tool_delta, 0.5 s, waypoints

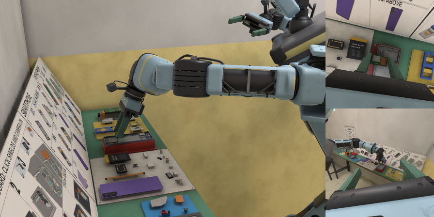R 307 140 1524, -75 7 -65, -63 -37 69, 110. L -162 432 1191, -43 90 -12, -24 2 97, 47. Base. Camera 501, -1 29 96, 100 4 0

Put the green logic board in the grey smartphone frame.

R500500500500500500500 L513538519499501500498 B500500500
